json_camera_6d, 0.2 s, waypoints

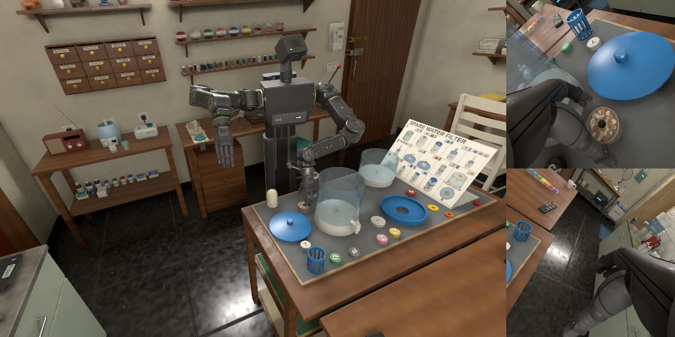R -85 -38 923, 7 86 51, 14 50 -86, 81, tips 13 -10 103, 18 89 104, 3 90 105, -11 90 102, -24 88 86. L 236 137 1174, -9 78 61, -26 -61 75, 78, tips 12 6 105, 20 -85 106, 5 -85 106, -8 -34 55, -18 -33 50. Base. Camera 1570, -7 -85 -52
{"right": {"position": [-0.085, -0.038, 0.923], "rotation": [0.988, -0.130, 0.087, 0.141, 0.495, -0.857], "gripper": 0.081, "thumb": [0.013, -0.010, 0.103], "index": [0.018, 0.089, 0.104], "middle": [0.003, 0.090, 0.105], "ring": [-0.011, 0.090, 0.102], "little": [-0.024, 0.088, 0.086]}, "left": {"position": [0.236, 0.137, 1.174], "rotation": [-0.962, 0.086, -0.259, -0.256, -0.615, 0.746], "gripper": 0.078, "thumb": [0.012, 0.006, 0.105], "index": [0.020, -0.085, 0.106], "middle": [0.005, -0.085, 0.106], "ring": [-0.008, -0.034, 0.055], "little": [-0.018, -0.033, 0.050]}, "base": [0.000, 0.000, 0.000]}

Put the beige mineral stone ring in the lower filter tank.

{"right": {"position": [-0.085, -0.037, 0.922], "rotation": [0.988, -0.129, 0.086, 0.140, 0.505, -0.852], "gripper": 0.081, "thumb": [0.013, -0.010, 0.103], "index": [0.018, 0.089, 0.104], "middle": [0.003, 0.090, 0.105], "ring": [-0.011, 0.090, 0.102], "little": [-0.024, 0.088, 0.086]}, "left": {"position": [0.240, 0.168, 1.183], "rotation": [-0.965, 0.077, -0.252, -0.245, -0.614, 0.750], "gripper": 0.063, "thumb": [0.013, -0.007, 0.106], "index": [0.020, -0.079, 0.107], "middle": [0.005, -0.077, 0.106], "ring": [-0.008, -0.034, 0.054], "little": [-0.018, -0.033, 0.049]}, "base": [0.000, 0.000, 0.000]}
